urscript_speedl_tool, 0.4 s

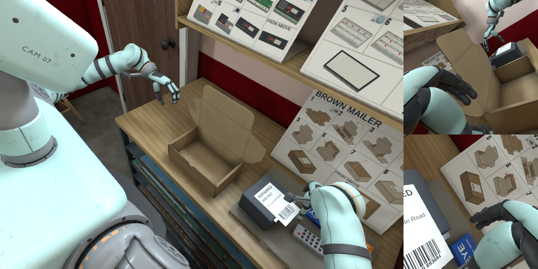R 331 566 291, -1 100 0, 51 0 86, 81, tips 13 -9 104, 18 87 105, 3 87 105. L -87 518 654, 28 88 -39, -86 41 29, 40, tips 13 -13 104, 18 -65 105, 4 -66 106. Base. Camera 1536, 5 72 69, 100 -7 0

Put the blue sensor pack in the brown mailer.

speedl(in_tool([-0.159, 0.127, 0.053, 0.01, 0.01, 0.74]), a=5) # right
rq_move(0) # right
set_thumb([0.000, 0.000, 0.000]) # right
set_index([0.000, 0.000, 0.000]) # right
set_middle([0.000, 0.000, 0.000]) # right
speedl(in_tool([-0.001, -0.001, 0.000, 0.00, 0.00, 0.00]), a=5) # left
rq_move(128) # left
set_thumb([0.000, 0.000, 0.000]) # left
set_index([0.000, 0.000, 0.000]) # left
set_middle([0.000, 0.000, 0.000]) # left
set_base([0.000, 0.000, 0.000])
